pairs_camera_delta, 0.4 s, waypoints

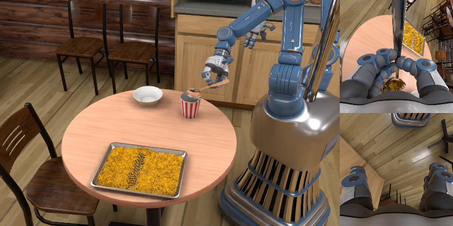R 461 -386 1716, 0 81 58, -73 40 -56, 115, tips 0 -72 116, 15 70 117, -15 70 117. L 171 -120 1307, -31 92 -24, -79 -39 -47, 0, tips 0 12 108, 16 -8 112, -15 -9 112. Camera 1635, 0 -81 -58

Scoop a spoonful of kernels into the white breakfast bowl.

R: position x=+0 y=+0 z=+0 | L: position x=+12 y=-23 z=+20 rotation rx=-15.1 ry=-3.6 rz=+4.8 thumb thumb_x=+0 thumb_y=-2 thumb_z=-2 index index_x=+0 index_y=+2 index_z=-2 middle middle_x=+0 middle_y=+3 middle_z=-2
